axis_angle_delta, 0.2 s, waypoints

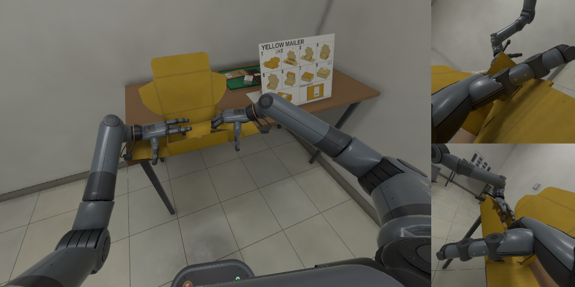R 603 -97 777, 10 33 -94, 27 90 35, 79, tips 97 -14 88, 27 81 125, 6 81 124, -16 81 121. L 618 104 744, 26 -52 -81, -6 83 -55, 96, tips 123 0 32, 34 -148 90, 6 -90 130, -21 -138 104. Base. Head -7 49. Camera 125 -11 1259, 66 -8 -75, -12 -99 0

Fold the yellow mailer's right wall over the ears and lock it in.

right position: 0.3 -1.6 7.0; rotation: 0.00 0.06 -1.00 6.2; gripper: 6.5; thumb: -8.1 1.7 3.5; index: 0.0 0.0 0.0; middle: 0.0 -0.1 0.0; ring: 0.0 0.0 0.0
left position: -0.1 0.2 -1.6; rotation: 0.85 -0.53 0.03 1.1; gripper: 8.7; thumb: 0.0 0.0 0.0; index: 0.1 0.0 -0.1; middle: 0.0 1.5 -0.1; ring: 0.0 0.0 0.0
base: 0.0 0.0 0.0
